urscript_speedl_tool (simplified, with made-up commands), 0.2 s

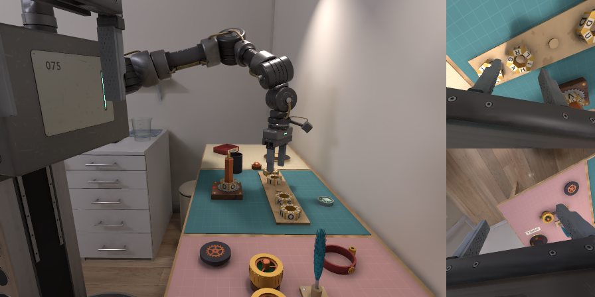R -135 14 229, 0 100 0, 25 0 97, 110. L 169 269 768, -1 100 0, -63 -1 -78, 62. Base. Camera 1138, 0 27 96, 100 -1 0

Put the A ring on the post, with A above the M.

right: speedl(in_tool([0.000, 0.000, 0.000, 0.00, 0.00, 0.00]), a=5)
right: rq_move(0)
left: speedl(in_tool([0.001, -0.001, 0.004, 0.00, 0.00, 0.00]), a=5)
left: rq_move(112)
set_base([0.000, 0.000, 0.00])
